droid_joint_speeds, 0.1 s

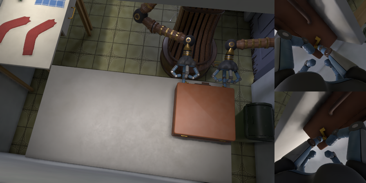R joints 69 44 -120 126 -25 -72 72, 670 -132 91, 91 0 -41, 41 0 91, 14, tips 0 1 178, 34 0 132, 0 34 132, -34 0 133. L joints 52 70 -129 126 -18 -82 104, 668 153 90, 91 0 -41, -41 0 -91, 13, tips 0 -1 178, 34 0 132, 0 -34 132, -34 0 132. Torso joints 345. Base. Camera 1275 -350 1477, -33 -7 -94, -14 99 -2

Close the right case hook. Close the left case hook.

[-0.02, -0.01, 0.03, 0.02, 0.02, -0.03, -0.03, 0.93, 0.000, 0.000, 0.000, 0.000, 0.000, 0.000, 0.000, 0.000, 0.000, 0.000, 0.000, 0.000, -0.03, -0.01, 0.03, -0.01, 0.02, -0.01, -0.02, 0.93, 0.000, 0.011, 0.000, 0.000, 0.000, 0.000, 0.000, 0.000, 0.000, 0.000, 0.000, 0.000, -0.001, 0.000, 0.000, 0.00]
